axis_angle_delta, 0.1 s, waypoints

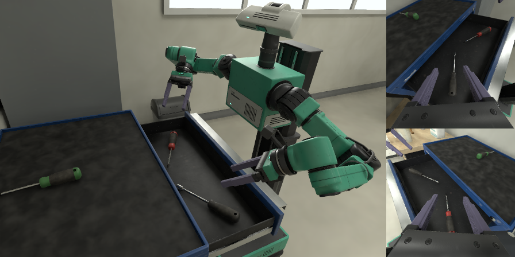R 402 -55 1047, 50 62 -60, 77 -63 0, 64. L 388 320 1010, 46 -61 -64, -81 -59 -1, 64. Camera 733 732 1475, -40 -75 -52, -90 43 6

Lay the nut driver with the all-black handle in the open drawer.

right position: 0.1 0.0 0.0; rotation: -0.27 0.91 0.30 0.5
left position: 0.0 0.3 3.7; rotation: -0.66 -0.41 0.63 3.2
